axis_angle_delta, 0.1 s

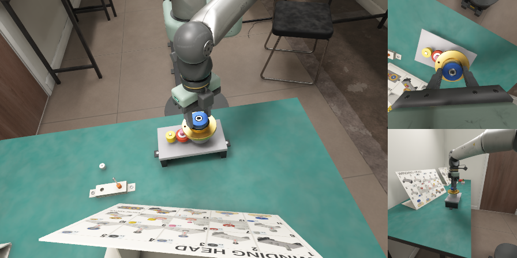R 639 -56 147, 0 0 -100, -48 88 0, 49. Base. Camera 1053 -98 643, -61 4 -80, 14 99 -6

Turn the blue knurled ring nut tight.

position: 0.0 0.0 -0.1; rotation: 0.24 0.41 0.88 1.0; gripper: 4.3
base: 0.0 0.0 0.0
